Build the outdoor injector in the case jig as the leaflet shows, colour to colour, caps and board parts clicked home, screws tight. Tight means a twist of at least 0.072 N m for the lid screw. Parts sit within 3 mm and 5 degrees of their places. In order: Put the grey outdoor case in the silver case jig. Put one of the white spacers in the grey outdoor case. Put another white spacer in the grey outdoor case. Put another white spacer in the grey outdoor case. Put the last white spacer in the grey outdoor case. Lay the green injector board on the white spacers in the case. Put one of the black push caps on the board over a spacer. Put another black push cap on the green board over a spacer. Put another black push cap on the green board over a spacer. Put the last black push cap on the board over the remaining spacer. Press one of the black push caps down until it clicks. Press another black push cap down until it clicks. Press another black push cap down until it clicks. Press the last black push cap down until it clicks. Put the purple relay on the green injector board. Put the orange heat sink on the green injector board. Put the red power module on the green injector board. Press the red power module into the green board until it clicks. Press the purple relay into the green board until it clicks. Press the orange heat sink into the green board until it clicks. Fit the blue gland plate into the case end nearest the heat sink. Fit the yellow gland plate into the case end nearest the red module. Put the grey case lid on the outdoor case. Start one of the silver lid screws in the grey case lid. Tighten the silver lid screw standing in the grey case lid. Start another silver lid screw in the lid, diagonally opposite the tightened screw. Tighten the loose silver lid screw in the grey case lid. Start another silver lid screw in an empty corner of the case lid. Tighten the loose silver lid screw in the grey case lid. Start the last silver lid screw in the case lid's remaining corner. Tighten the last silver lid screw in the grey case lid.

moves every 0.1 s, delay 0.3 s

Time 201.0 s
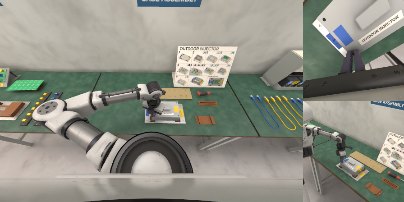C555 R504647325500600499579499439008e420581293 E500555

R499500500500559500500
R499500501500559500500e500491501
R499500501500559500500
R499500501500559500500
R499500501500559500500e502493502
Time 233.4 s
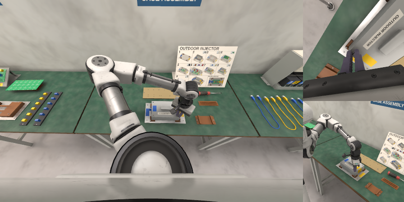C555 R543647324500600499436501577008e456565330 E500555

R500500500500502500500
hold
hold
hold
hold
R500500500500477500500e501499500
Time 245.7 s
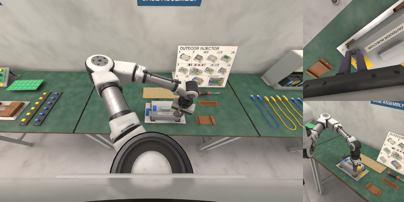C555 R543646324500600499403500523014e456564329 E500555

R500500500500441500500e500498500
R500500500499441500500
R500500501499441500500e501500500
R500500500500441500500
R500500500500441501500e500497500
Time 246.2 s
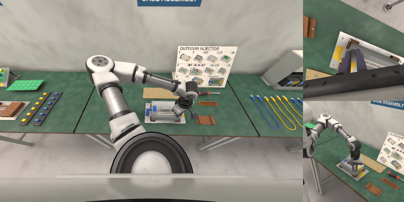C555 R543647324500600499431499427014e456565330 E500555

R500500500500441501500
R500500500500441500500
R500500500500441500500e500500500
R500500500499441500500
R500500500499441500500e501498500
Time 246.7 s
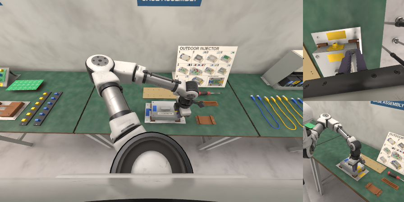C555 R543646324500600500529500404014e456565329 E500555

R500500500500441500500
R500500500500441501500e502498501
R500500500500441500500
R500500500500441500500e501501500
R500500500500441500500e500500500
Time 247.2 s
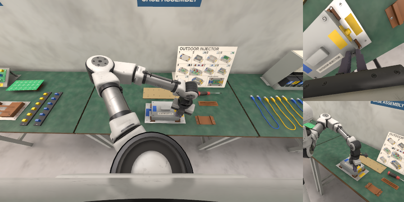C555 R543647324500600499597500477014e456565330 E500555

R500500500499444500493
R500500500499460500500
hold
R500500500500515500500e501496500
R500500500501542500500
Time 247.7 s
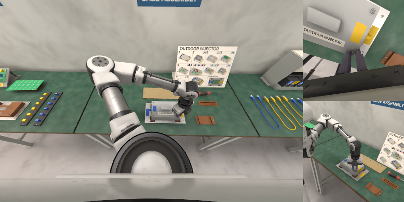C555 R543647324500600499573501568008e456566330 E500555

R500500500501556500500e501498500
R500500500500559500497
R500500500500559500500e500499500
R500500500500559500500
R500500500500559500500e500498500
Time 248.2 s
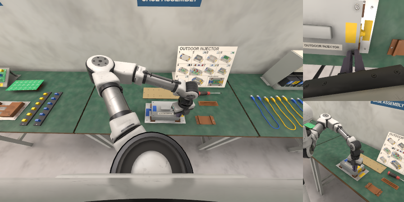C555 R543647324500600500600500506007e456565330 E500555

R500500500500559500500
R500500500500559500500e500499500
R500500500500559500500
R500500500500559499500e499499499
R500500500500559499500
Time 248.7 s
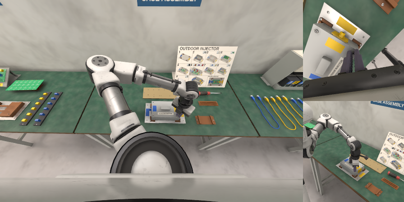C555 R543647324500600499546499411007e456565330 E500555

R500500500500559500500e501498501
R500500500501559500500
R500500500501559500500e499497500
R500500499500559500500
R500500499500559500500e500499500
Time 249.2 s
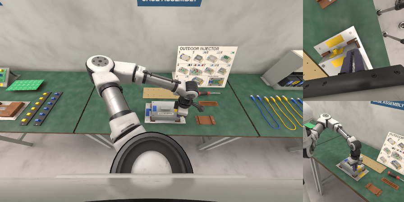C555 R543647324500600499456499410007e456565330 E500555

R500500500500559499500
R500500500500559499500e499499499
R500500500500559500500
R500500500500559500500e502499501
R500500500500559500500
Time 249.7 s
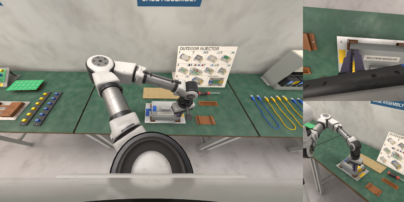C555 R543647324500600499400500493007e456565330 E500555

R500500500500559499500e499499499
R500500500500556499507
R500500500500540500500
R500500500500522500500
hold
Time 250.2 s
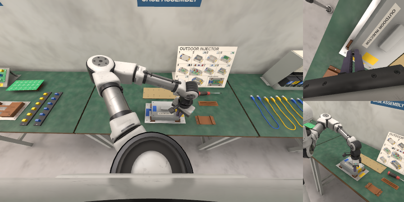C555 R543646324500600499450501587008e456564330 E500555

R500500500500502500500
hold
hold
hold
hold
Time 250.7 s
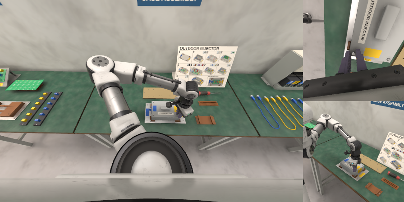C555 R543647324499600499461501592014e456565330 E500555

R500500500500477500500e500497500
R500500500500453500500
R500500500500442500500e501499500
R500500500500441500500
R500500500500441500500e499499499
R500500500500441500500
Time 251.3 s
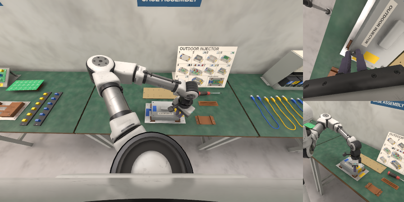C555 R543647324500600499420500560014e456565330 E500555

R500500500500441501500e502498501
R500500500500441501500
R500500500500441500500e500499500
R500500500500441500500
R500499500500441500500e501499500
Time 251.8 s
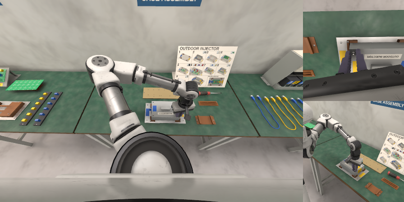C555 R543647324499600499412499452014e456565330 E500555

R500500500499441500500
R500500500499441500500e499498499
R500500500500441500500
R500500500500442501500
R500500500500441500500e500500500
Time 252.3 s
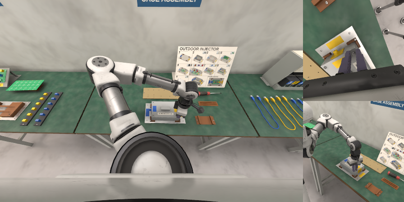C555 R543647324500600499488499401014e456565329 E500555

R500500500500441500500
R500500500500441500500e501498500
R500500500499441500500
R500500500499441500500e501500500
R500500500499441500500
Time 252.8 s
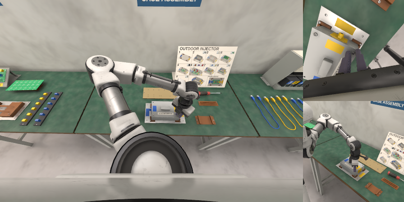C555 R543647324500600500580500439014e456565330 E500555

R500500500500441501500e502498501
R500500500500441501500
R500500500500444500493e501499500
R500500500500460500500
hold
